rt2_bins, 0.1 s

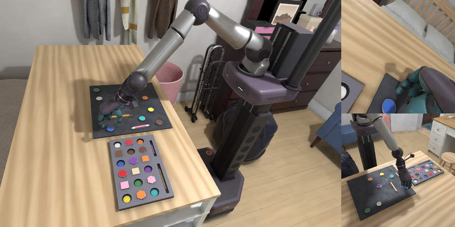R 733 25 943, 0 0 -100, 100 -6 0, 30, tips 15 16 124, 15 77 125, 6 44 74, -9 40 66, -21 39 60. Base. Camera 787 699 1591, -34 -69 -64, -93 33 14

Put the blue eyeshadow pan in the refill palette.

0 128 128 122 128 128 128 194 128 130 128 128 126 128 128 128 128 128 128 128 128 128 128 128 128 128
